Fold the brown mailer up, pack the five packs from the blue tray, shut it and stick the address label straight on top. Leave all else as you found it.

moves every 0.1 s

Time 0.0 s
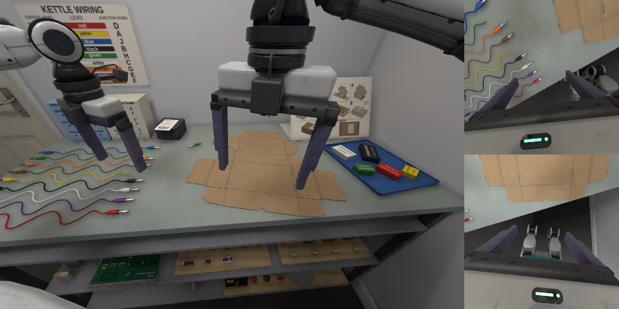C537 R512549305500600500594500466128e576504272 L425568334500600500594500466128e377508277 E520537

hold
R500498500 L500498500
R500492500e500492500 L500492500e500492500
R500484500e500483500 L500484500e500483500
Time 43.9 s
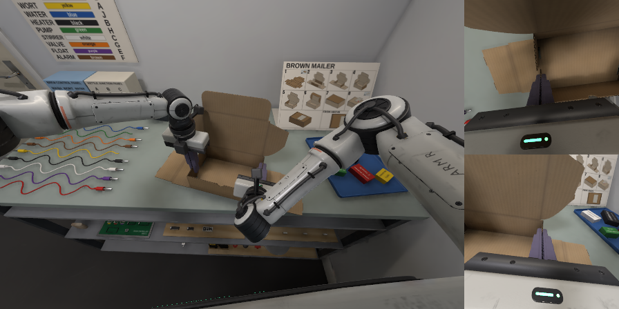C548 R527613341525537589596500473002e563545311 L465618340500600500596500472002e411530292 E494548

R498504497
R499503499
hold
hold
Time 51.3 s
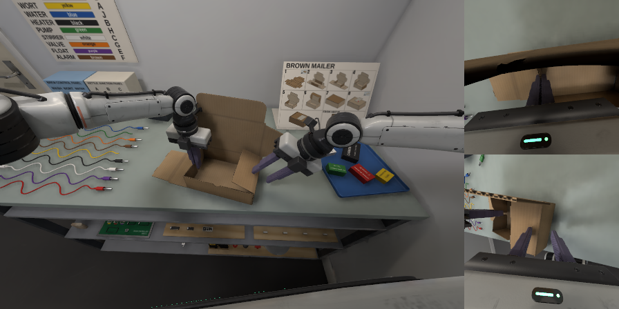C548 R522610329450586514582552477051e620531283 L466619346500600501596500474003e415533294 E494548

R484505505495500484497
R490507503495500482500
R497508502495500482494
R502509501495500482500
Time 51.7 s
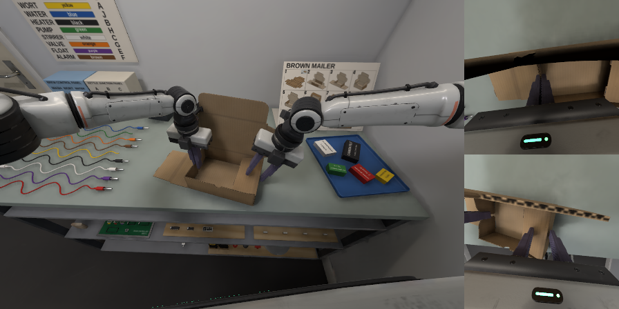C548 R519612330473596507593527474042e605525297 L466619346500600500596500473002e415532294 E494548

R504510500495500481495
R504513499495500481500
R505517499496500483494e461496517
R506520499497500489495
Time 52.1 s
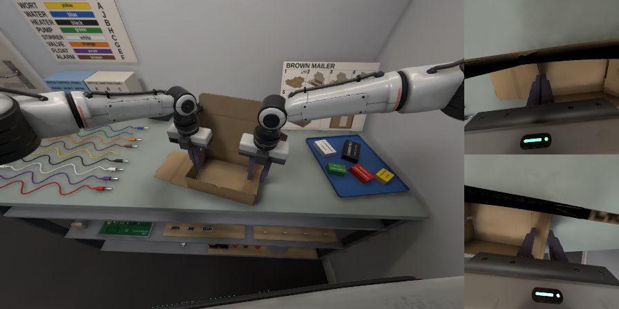C548 R520617330498600500596502473032e588522306 L467619346500600500596500473002e415532294 E494548

R505522499499500496495
R505519499500500499497
R505513499500500499469
R506506499
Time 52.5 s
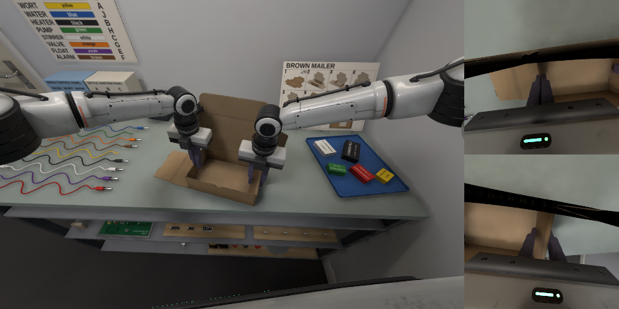C548 R521622330499600500596501473029e586525307 L467619346500600500596500473002e415533295 E494548

R509503498
R508502498
hold
hold
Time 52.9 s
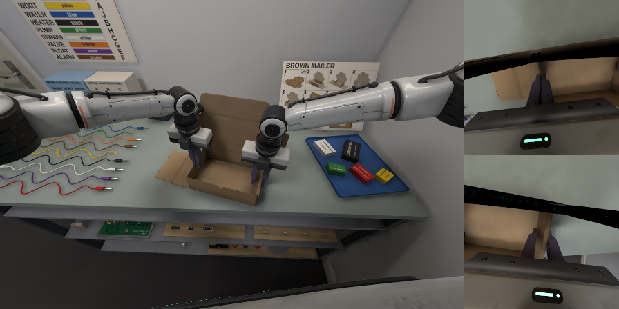C548 R522622329497600501596503473021e589525306 L467619346500600500596500472002e415532295 E494548

hold
hold
hold
hold
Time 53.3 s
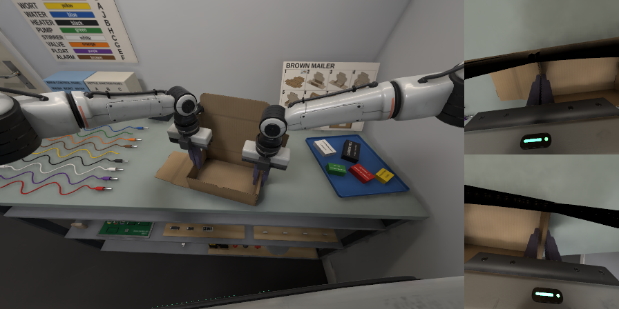C548 R523622329499600500596501472009e588525306 L466619346500600500596500472002e415533295 E494548

hold
hold
hold
R500507500 L500502501500500500522
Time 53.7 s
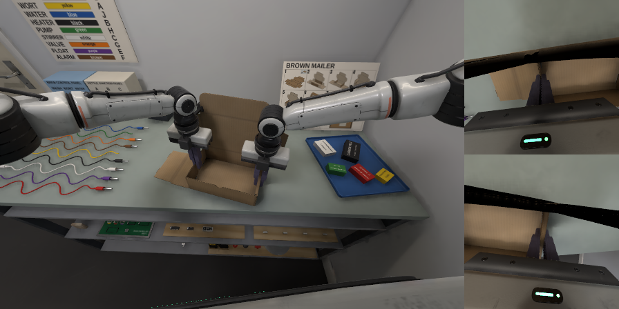C548 R523622329500600500596500472008e587525306 L467619346500600500596500473002e415533295 E494548

R501512500 L500499501
R501518500 L500487501
R501523500 L500472501e497481498
R501526499 L500466502
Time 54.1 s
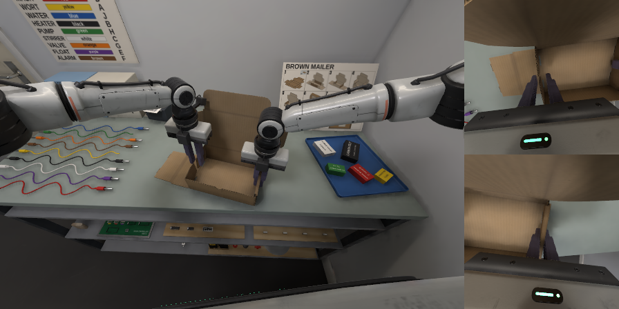C548 R523624330501600501596499472009e587526307 L467611346500600501596500473024e415529295 E494548

R502526499 L496470504
R502523498 L480489508499500499500
L461509513499500498476
L452520514498500498500
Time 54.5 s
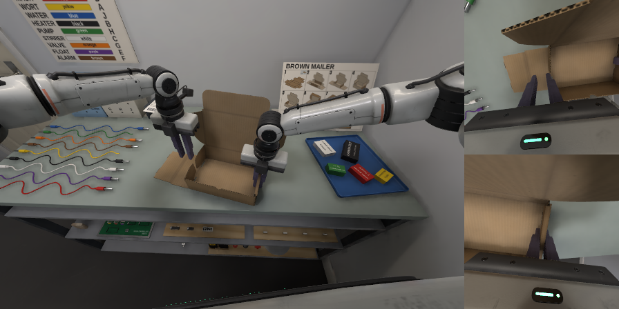C548 R523626330500600501596500473009e587527307 L455609349502600500596498473024e409527292 E494548

R502516498 L451520515499500498500e481510492
R502510498 L452520515499500498500
R502504498 L452520515500500498500
R502503498 L452520514500500498500
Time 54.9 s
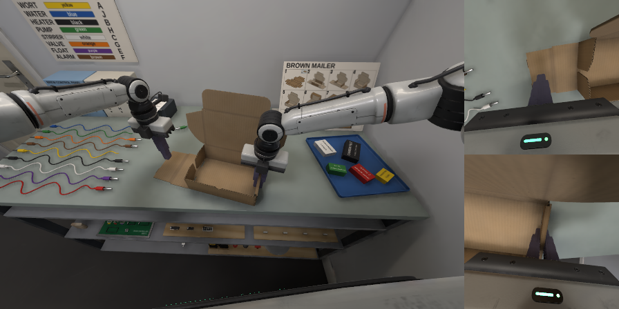C548 R523626329500600501596500473008e587526306 L434617354505600498596494472000e402533288 E494548

L455518512500499498500
L473511507
L491504503
hold
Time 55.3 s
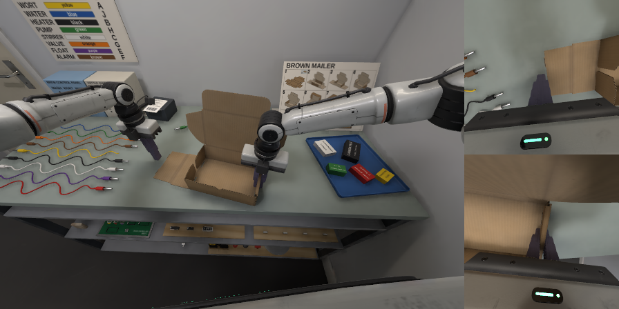C548 R523626329500600501596500473008e587527306 L424621357507600498596493473000e400537287 E494548

hold
hold
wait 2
L501501501
hold
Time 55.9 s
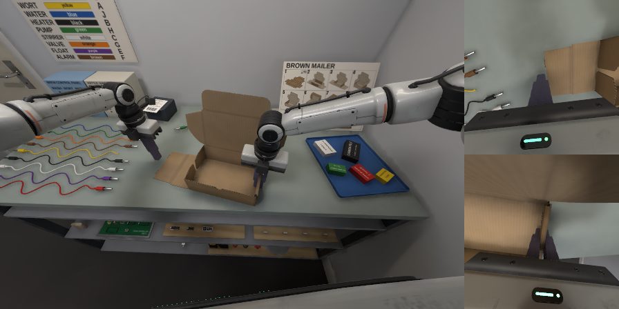C548 R523626329500600501596500473008e587527306 L424621357507600498596493473000e400537287 E494548

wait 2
R501501498
L499502500
R501500499499501503500 L497508498
R501500499500500505500 L495514496
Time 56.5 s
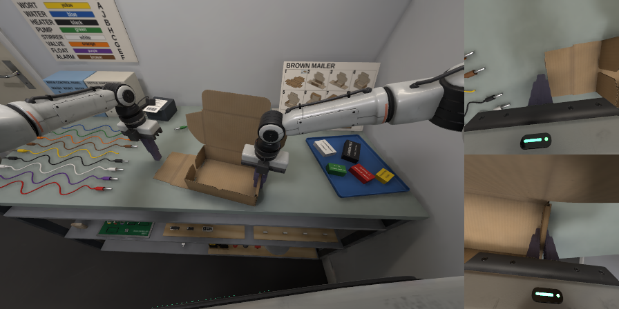C548 R523626329499600501596501473008e589527306 L424622357507600498596493473000e400538287 E494548

R501501499501500505500e512499495 L499513496499499496500
R501501500501500505500 L505509498498499493500
L510505497
L515499496499501498500
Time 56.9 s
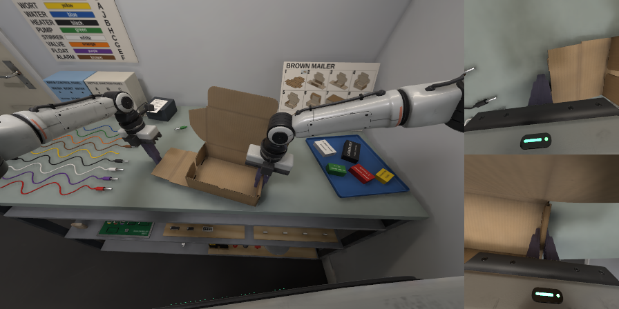C548 R524626329493600503596508473008e593527304 L426626355513599496596486474000e400541287 E494548

R500501500499501498500 L513490497499501498500e500491500
R500501500498501496500 L510482498499500496500e498489500
R498500500498500496500 L514474496498500493500
R498500500498500496500 L519469495498500491500
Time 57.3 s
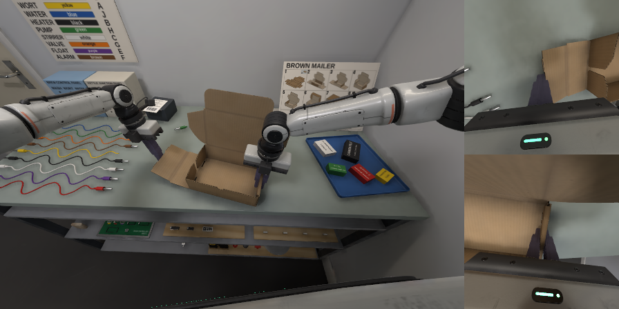C548 R524626329498600501596502473008e589526306 L431619354519598495595481474000e399537286 E494548

L525466494497500490500
L527468492496500489530
L526477493496500487500
L522489494496500485540
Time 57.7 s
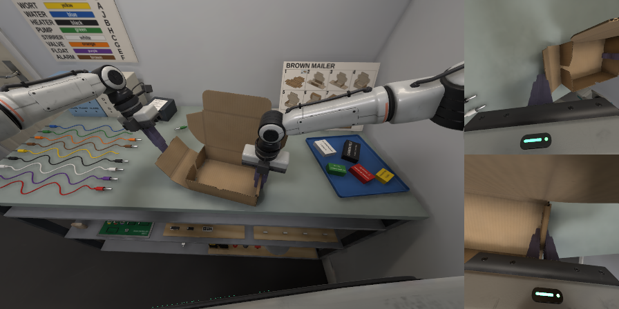C548 R524626329500600501596500473008e587526306 L441606351534593490590464475008e397535286 E494548

L521501494496500484540
L522507494496500484540
L523510493496500486524
L525510493496500489500e505513501
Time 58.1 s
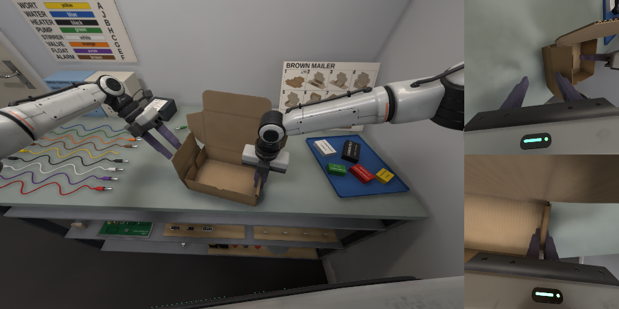C548 R524626329500600501596500473008e588526306 L451608348555582485579443478072e398542285 E494548

L525508493498500494500
L524506494500500498492
L520503494501500502500
L518502495501500504487
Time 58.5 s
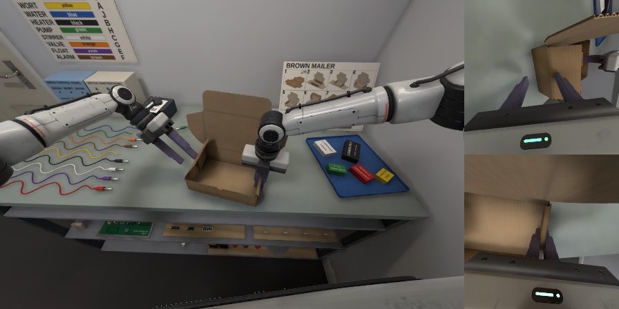C548 R524626329501600501596500473008e588526306 L460610346558580484577439479071e399544286 E494548

L518500495502500506500
L519500495502500509490
L518502495503500513500
L516505495504500516496e511480508
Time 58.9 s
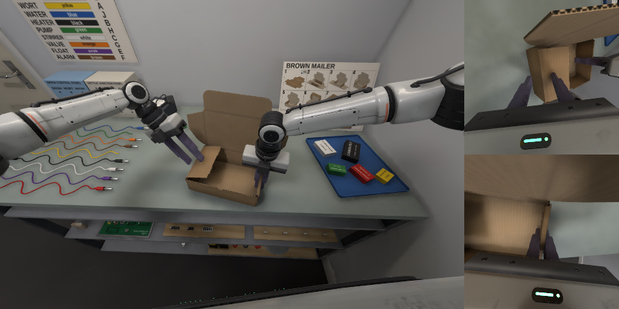C548 R524626329501600501596499473008e588526306 L467610344547587487584451477052e400540287 E494548

L510507497505500518500
L504508499505501518495
L500509500505501518500
L497512501505500519494
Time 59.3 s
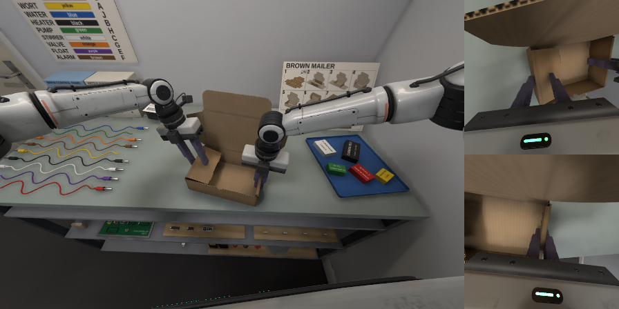C548 R524626329500600501596500473008e587526307 L470612343523597494594476474043e407532291 E494548

L496518501505500519500
L495522501504500517494
L495522501503500510500
L496522501501500504495
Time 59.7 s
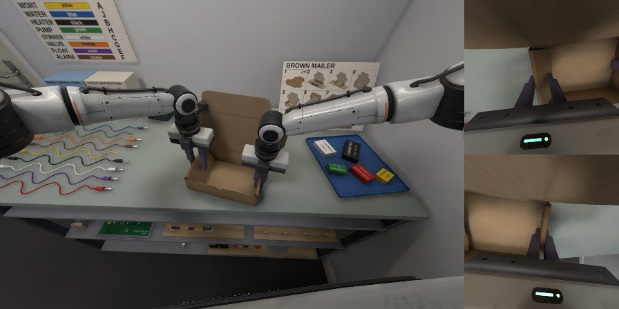C548 R523626329500600501596500473008e587526306 L469619343501600500596499473033e415530294 E494548

L496518501e503507501
L497513501500499500472e502503501
L495506502
L492504502
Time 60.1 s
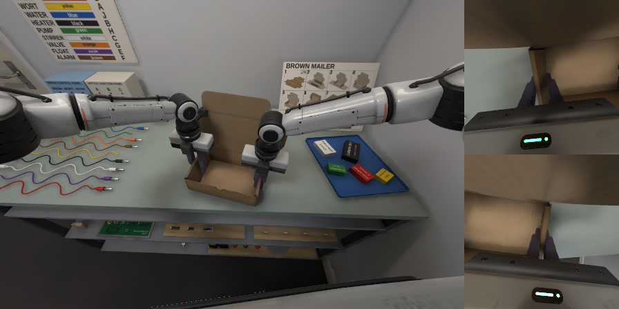C548 R523626329500600501596500473008e587526307 L468623344501600500596499473024e415532295 E494548

L493503502
hold
hold
L497504501
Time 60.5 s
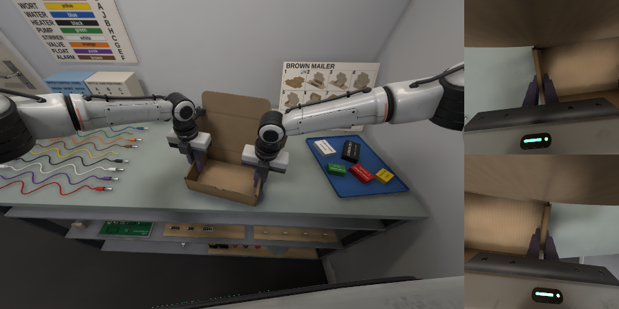C548 R524626329500600501596500473008e587526307 L466622344501600500596499473009e414532294 E494548

hold
hold
L498508501
L498512501
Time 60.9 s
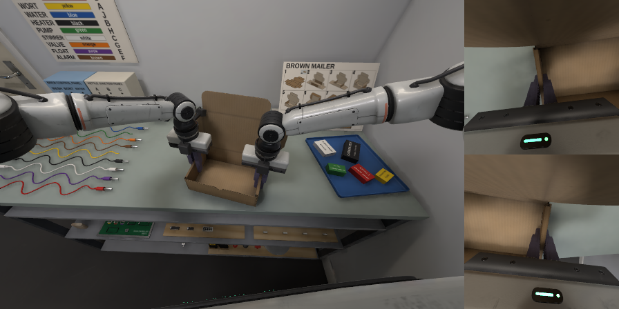C548 R523626329500600501596500473008e587526307 L466622344500600500596500473009e415532294 E494548

L497518501
L497523501
L497526501
L497527500
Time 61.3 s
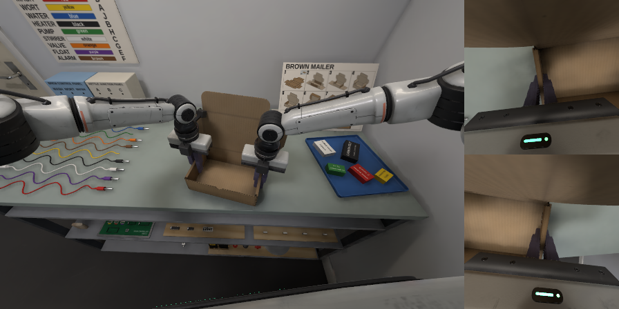C548 R523626330500600501596500473008e587527307 L466624345500600502596500473010e415533295 E494548

L497525500
L497522499
hold
L497519499
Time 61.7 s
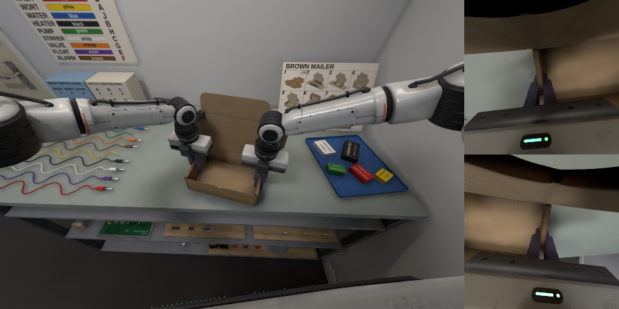C548 R523626329500600501596500473008e587526307 L466625345501600502596500473009e415534295 E494548

L497513499
L497507499
L497506499
hold
hold
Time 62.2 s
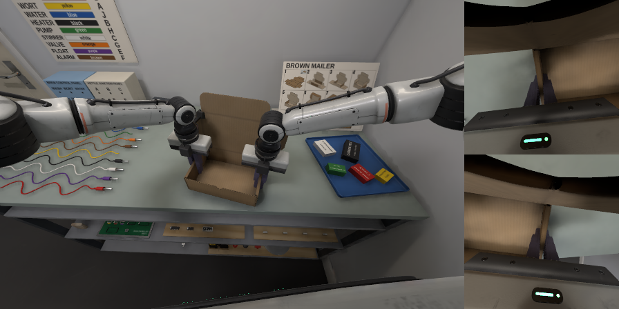C548 R523626329500600501596500473008e587526307 L466625345501600502596500473009e414534294 E494548

hold
L497503499
R500498501 L497499499
R500486500 L497486499
R503475501 L500474499e502484501
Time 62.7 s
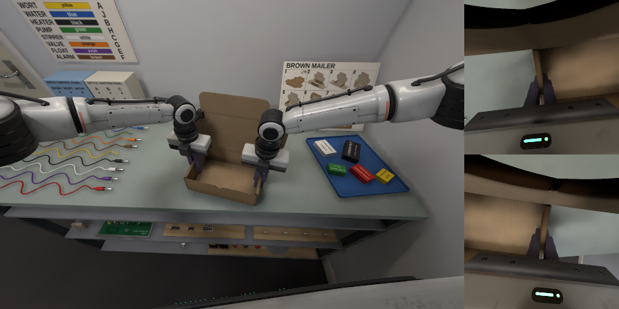C548 R523623328500600500596500474008e588525306 L466623344501600501596500474009e414532293 E494548

R516479499500500500500 L513478496499499501500
R530491498500498500500 L526490493499497501500
R536497498500498500500e530495484 L533496492499497501500
R537497498501498500500e527494483 L533497491500497500500
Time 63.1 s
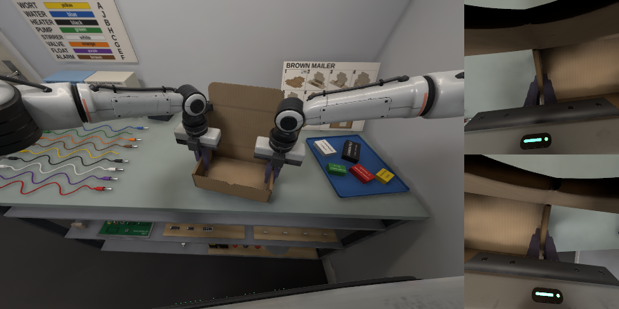C548 R533617328499600499597501476008e598522301 L476616342500600500597500477009e420528295 E494548

R536496498501497499500e527498482 L532497491500497500500
R536497498500498499500e527501481 L532497491500497500500
R536497498500498500500e527501479 L533497491499497500500
R534497498500498500500e523501480 L531497492500497500500
